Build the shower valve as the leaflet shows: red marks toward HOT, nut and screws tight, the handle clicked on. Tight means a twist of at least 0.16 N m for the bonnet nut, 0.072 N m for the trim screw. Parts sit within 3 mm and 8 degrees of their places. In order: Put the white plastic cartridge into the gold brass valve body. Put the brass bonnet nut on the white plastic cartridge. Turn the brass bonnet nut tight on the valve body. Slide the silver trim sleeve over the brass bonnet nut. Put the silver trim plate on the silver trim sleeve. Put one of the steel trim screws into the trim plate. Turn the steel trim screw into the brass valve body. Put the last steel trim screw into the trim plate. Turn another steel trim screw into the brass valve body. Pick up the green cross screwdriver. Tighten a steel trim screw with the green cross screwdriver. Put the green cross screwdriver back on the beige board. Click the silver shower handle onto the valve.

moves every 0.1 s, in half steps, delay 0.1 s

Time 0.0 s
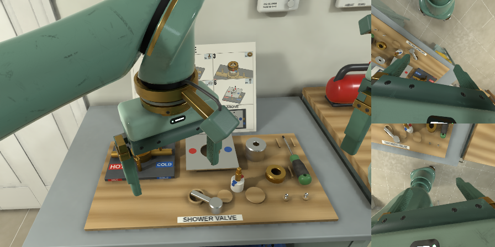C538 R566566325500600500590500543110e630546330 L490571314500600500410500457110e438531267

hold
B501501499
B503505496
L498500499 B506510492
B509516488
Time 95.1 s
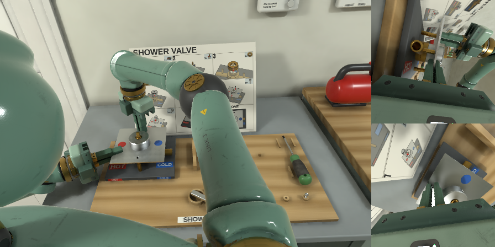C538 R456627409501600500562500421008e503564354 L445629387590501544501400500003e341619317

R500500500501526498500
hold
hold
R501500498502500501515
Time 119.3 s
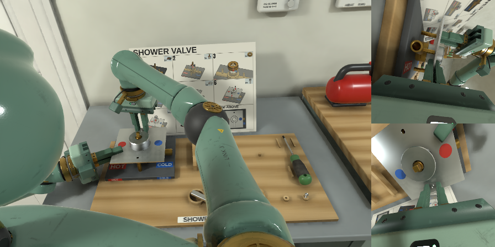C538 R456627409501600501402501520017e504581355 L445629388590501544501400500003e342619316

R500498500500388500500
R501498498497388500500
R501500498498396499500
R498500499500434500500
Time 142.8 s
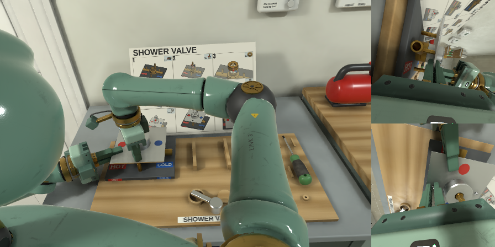C538 R457627379500600502459498591008e525570354 L445629387590501543501400500003e342619317

R504498495500612500500
R502498494500612500500
R502498494499612502500
R502498494499612502500
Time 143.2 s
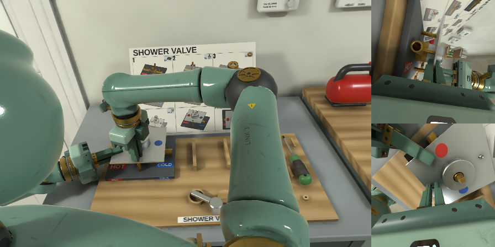C538 R457627380500600502537498593008e524562353 L445629388590501543501400500003e342619317

R502498494499612502500
R502498494500612500500
R502498494500612500500
R502498494499610502500
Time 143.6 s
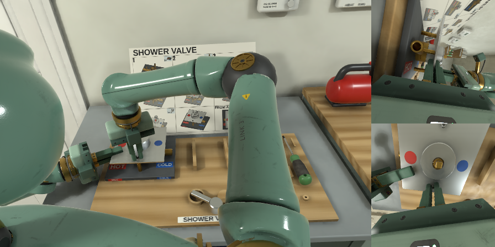C538 R457627380500600502596500529008e522554351 L445629388590501543501400500003e342620316

R502498494499612502500
R502498494499612502500
R502498494500588500500
R502498494498544499500
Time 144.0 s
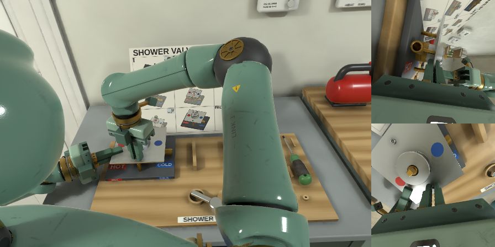C538 R457627380499600502588501452008e518546349 L445629388590501543501400500003e342619316

hold
hold
R502498494500500500514
R502498494500500500509
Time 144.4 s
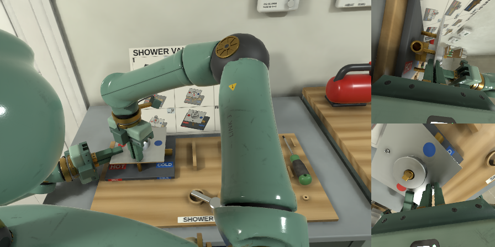C538 R457627380500600502582501443008e517545348 L445629388590501543501400500003e342619316

hold
hold
R500500500500494500500
R500498500500456500500
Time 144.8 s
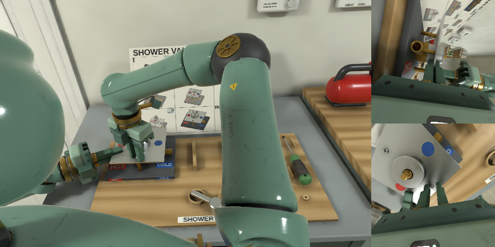C538 R457627379500600502582501443017e517544348 L445629388590501543501400500003e342619317

R501498498498414499500
R501500498498394499500
R500500500500390500500
R498498499500390500500
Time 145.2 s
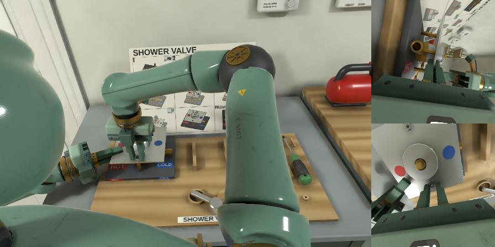C538 R457627379500600501600500500017e520550350 L445629388590501543501400500003e342619316

R500498497501390498500
R500500497501390498500
R501500498500390497500
R500500500498392499500
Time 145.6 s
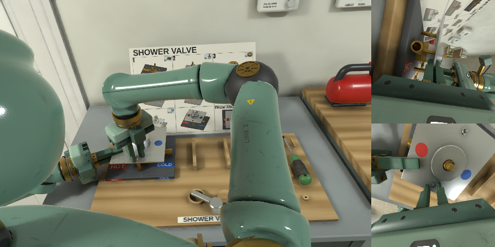C538 R457627379499600502569499572017e524559352 L445629388590501543501400500003e342619316

R500500500498392499500
R501500498501390498500
R500498497501388498500
R500498497501392498500
